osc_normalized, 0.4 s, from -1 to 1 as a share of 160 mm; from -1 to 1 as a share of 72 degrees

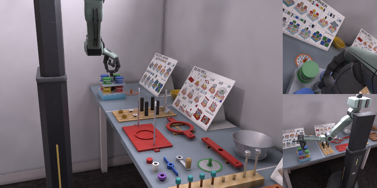R 285 596 199, 0 1 -100, 94 -35 0, 29, tips 19 31 149, 31 79 150, 8 79 150, -13 51 67. Base. Camera -120 -1259 600, 31 91 -29, 95 -32 2

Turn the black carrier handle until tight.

[-0.002, 0.000, -0.001, 0.001, 0.001, -0.270, 0.76, 0.000, 0.000, 0.000, 0.000, 0.000, 0.000, 0.000, 0.000, 0.000, 0.000, 0.000, 0.000, 0.000, 0.000, 0.000]
